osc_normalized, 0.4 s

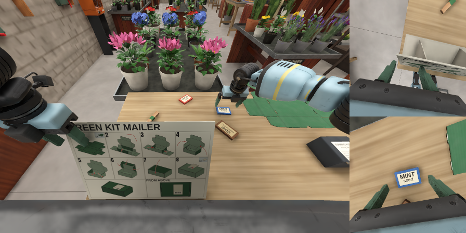R 657 -291 63, 17 -2 -98, -6 -100 0, 104. L 337 281 234, 1 0 -100, -1 -100 0, 60. Base. Head 0 50. Camera 186 0 518, 64 0 -77, 0 -100 0

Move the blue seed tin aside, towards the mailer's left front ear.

[-0.011, -0.003, -0.221, -0.002, 0.003, -0.008, -0.82, 0.000, 0.000, 0.000, 0.000, 0.000, 0.000, -0.09, 0.000, 0.000, 0.000, 0.000, 0.000]
